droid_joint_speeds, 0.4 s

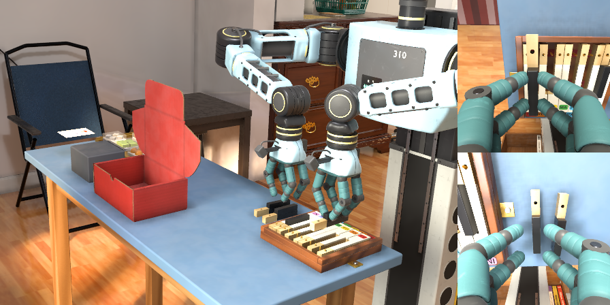R joints 91 29 -106 114 -96 75 -2, 379 -54 67, 0 1 -100, -5 -100 -1, 22, tips 19 -19 131, 19 19 131, -19 19 131, -19 -19 131. L joints 104 45 -112 112 -86 75 -26, 438 159 113, 1 1 -100, -1 -100 -1, 7, tips 19 10 131, 19 -13 131, -19 -12 131, -19 11 131. Torso joints 681. Base. Camera 1307 938 595, -58 -76 -31, -80 60 3

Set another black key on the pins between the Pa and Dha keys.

[0.00, 0.01, -0.01, 0.02, -0.01, 0.00, 0.00, 0.81, 0.000, 0.000, 0.000, 0.000, 0.000, 0.000, 0.000, 0.000, 0.000, 0.000, 0.000, 0.000, -0.07, -0.02, -0.04, 0.00, -0.08, -0.07, 0.04, 1.00, 0.000, 0.000, 0.000, 0.000, 0.000, 0.000, 0.000, 0.000, 0.000, 0.000, 0.000, 0.000, 0.000, 0.000, 0.000, 0.000]
